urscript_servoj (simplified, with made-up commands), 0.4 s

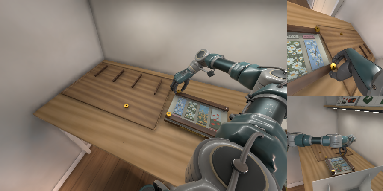R joints 83 92 -96 72 132 -78 -93, 385 -541 68, 0 0 -100, 43 90 -1, 31, tips 15 24 125, 24 70 125, 6 70 125, -10 40 66, -21 39 60. Torso joints 633. Base. Head -38 46. Camera 115 -56 556, 55 -42 -72, -61 -79 0
servoj([1.4490, 1.6092, -1.6673, 1.2554, 2.2951, -1.3541, -1.6297])
rq_move(172)
set_thumb([0.015, 0.024, 0.125])
set_index([0.024, 0.070, 0.125])
set_middle([0.006, 0.070, 0.125])
set_ring([-0.010, 0.040, 0.066])
set_little([-0.021, 0.039, 0.060])
set_torso([0.633])
set_base([0.000, 0.000, 0.0000])
set_head([-0.6621, 0.8044])

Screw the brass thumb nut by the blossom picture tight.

servoj([1.4982, 1.3508, -1.7124, 1.0030, 2.1098, -1.8460, -2.3426])
rq_move(171)
set_little([-0.021, 0.039, 0.059])
set_torso([0.634])
set_base([0.000, 0.000, 0.0001])
